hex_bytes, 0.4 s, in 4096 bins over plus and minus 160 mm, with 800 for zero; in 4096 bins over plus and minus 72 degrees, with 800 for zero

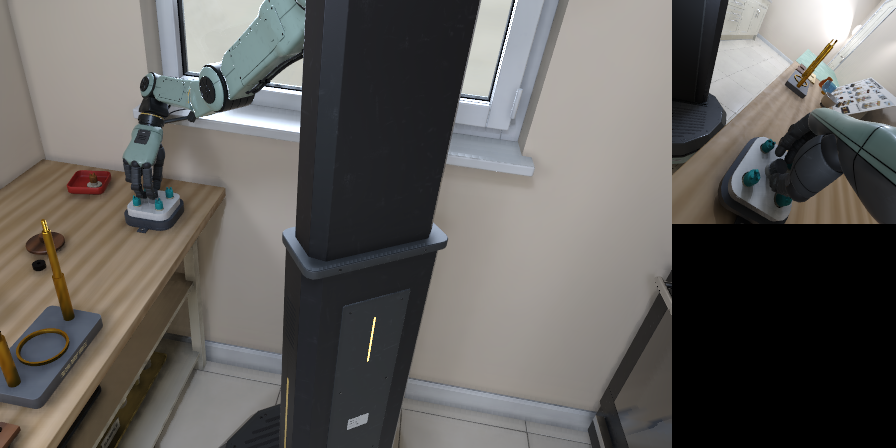R -429 756 1235, 0 100 0, -19 0 -98, 27, tips 20 32 149, 31 79 150, 8 79 150, -13 49 79. Base. Camera 841, 4 56 83, 100 -8 0

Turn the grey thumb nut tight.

80180180080B7FA7D7C43800800800800800800800800800800800800800800800
